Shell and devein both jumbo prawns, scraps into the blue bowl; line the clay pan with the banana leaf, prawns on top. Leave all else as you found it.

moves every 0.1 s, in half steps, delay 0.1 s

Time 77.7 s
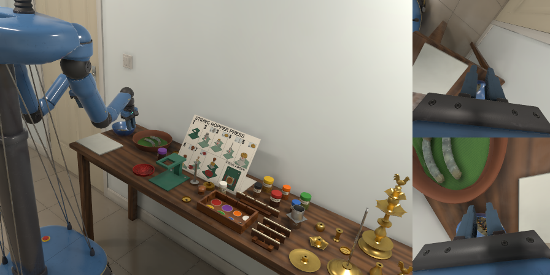C525 R406718730510598515438518424022e388668644 L332693744515595529513469594020e293680666

R413502518520482486500
R418502518520484486500
R435500515517488488500
R453500510512490493500
R475500506506494496500
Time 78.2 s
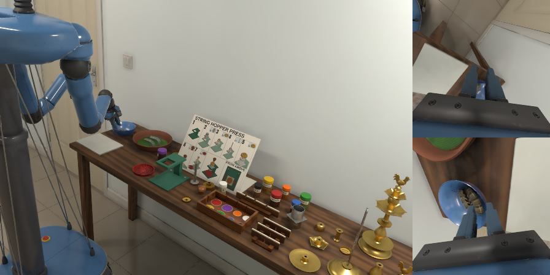C525 R384718735520592535453540421022e376673635 L332693744515595529513469594020e293680666

hold
R499500502
hold
R500498500500500500495
R503510499500496500500
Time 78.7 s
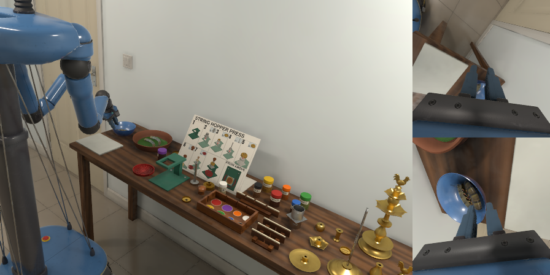C525 R383719735520591535454541421022e376673635 L332694744515595529513469594020e293680666

R507526499500492500500
R510534503500492500500
R509532509500494500500
R507530512500498500493
R505528512
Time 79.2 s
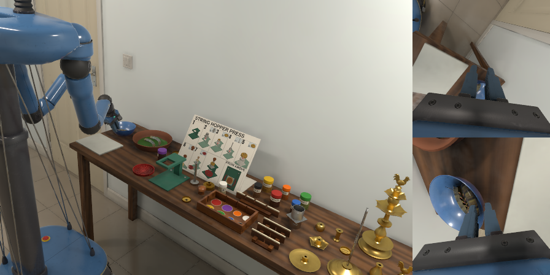C525 R385727737519591536459541419009e377673636 L332693744515595529513469594020e293680666

R504520506500500500497
hold
R500498500502500501497
hold
hold
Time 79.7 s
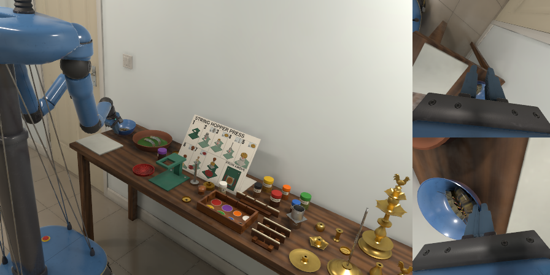C525 R385730738518591536458541419003e377673636 L332694744515595529513469594020e293680666

hold
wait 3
R500496500
hold
hold
R497480496498500499500
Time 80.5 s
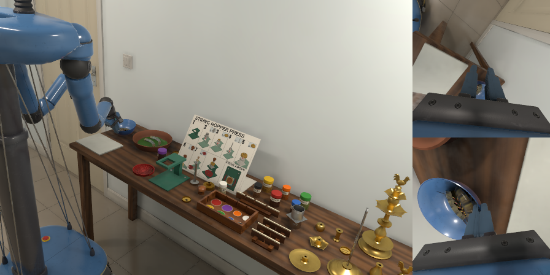C525 R385729738518591536458540419003e377673636 L332694744515595529513469594020e293680666

R495460493495500502500
R493436488492500503500
R494420477489498504500
R495416460489496504500
R502424441492496503500
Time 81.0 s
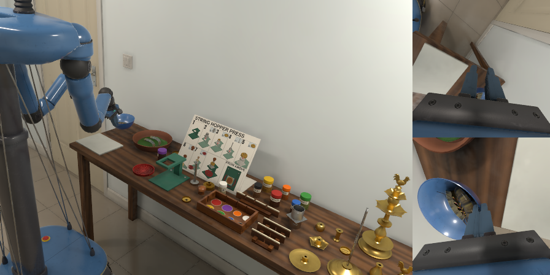C525 R384714734515594530458533416003e377672637 L332694744515595529513469594020e293680666

R511442423497496501500
R517458410500494500500
R520470405501494498500
R520474405501494498500
R520478405503494499500
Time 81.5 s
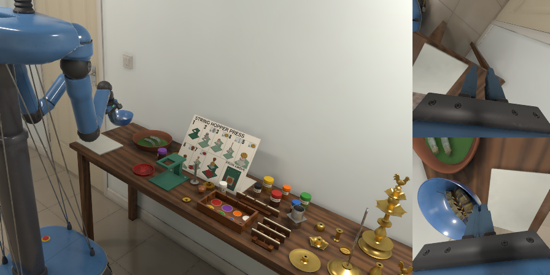C525 R387701711513595529462532413003e379678624 L332693744515595529513469594020e293680666

R522478406503492499500
R522478404501492498500
R522476404504494497500
R521478408504494497500
R517480415501494498500
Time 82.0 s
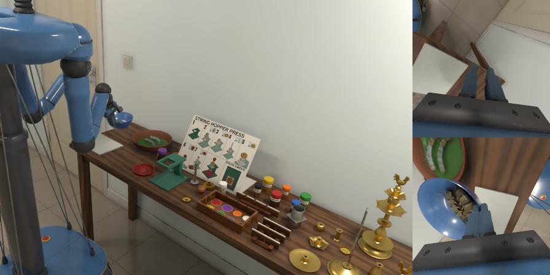C525 R393694683512594533469535412003e379682597 L332694744515595529513469594020e293680666

R512484435501496498500
R510490456503496499500
R506496478
hold
hold
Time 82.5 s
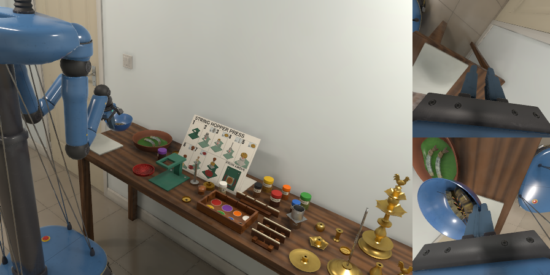C525 R395692673512593534472536411003e377682588 L332693744515595529513469594020e293680666

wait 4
R500500500
hold
hold
hold
B500499500
B499497500
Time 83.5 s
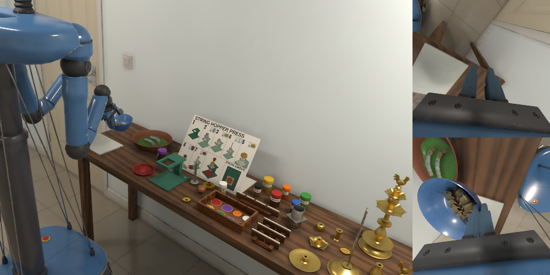C525 R395692673512593534472536411003e377682587 L332694744515595529513469594020e293680666

B498493500
B498490501
B497486501
B496483501
B496480501
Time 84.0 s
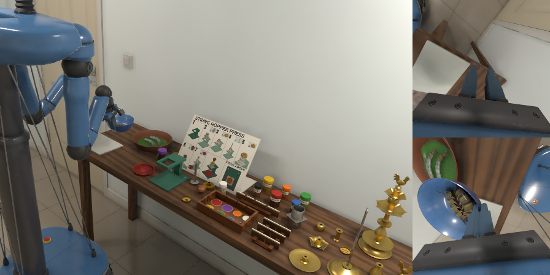C525 R398692670512593534472536411003e382682583 L335694740515595529513469594020e298680662

B495477501
B494474501
B494471501
B493468501
B492465502
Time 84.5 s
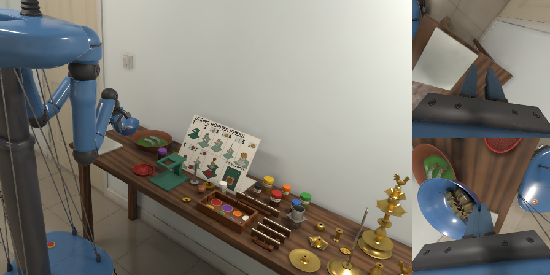C525 R409692660511593534472536411003e393682573 L345694731515595529513469594020e309680651

B492462502
B492460502
B491457502
B490455502
B489453502
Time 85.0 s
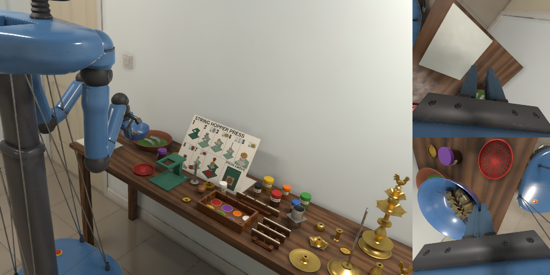C525 R425692646511593534473536411003e411682558 L361694716514595529512469594020e326680636

B489452502
B489450503
B489448503
B489446502
B488445502
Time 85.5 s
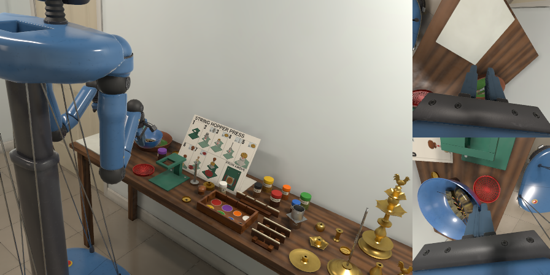C525 R446692628511593534474536410003e433682540 L381694697514595529511469595020e347680616

B488445503
B488444503
B488443503
B487442503
B487442503
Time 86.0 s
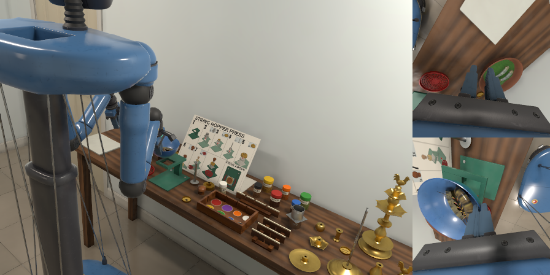C525 R469692607510593534475536410003e457682519 L404694676514595529510469595020e370680595

B487442502
B488442502
B488443503
B488444503
B488444503
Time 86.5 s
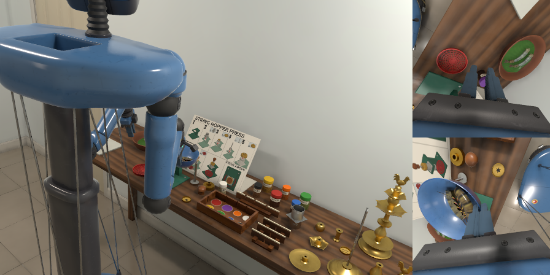C525 R494692587510593534476536410003e482682499 L428693655513595529509469595020e395680574

B488445503
B488446503
B488448502
B489449502
B490451502
